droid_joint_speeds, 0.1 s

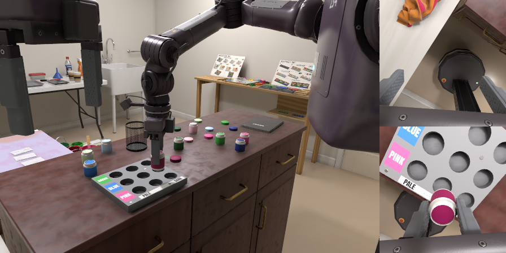R joints 101 31 -119 97 -65 6 145, 487 -145 102, 0 1 -100, 17 -98 -1, 37. L joints -31 139 44 110 -76 38 146, 450 245 342, 0 0 -100, 0 -100 0, 110. Torso joints 842. Base. Camera 229 509 429, 24 -92 -32, -97 -26 3

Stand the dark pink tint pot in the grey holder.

[-0.01, 0.32, -0.08, 0.21, 0.05, -0.14, -0.14, 1.00, 0.00, 0.00, 0.00, 0.00, 0.00, 0.00, 0.01, 0.00, 0.000, 0.000, 0.000, 0.00]
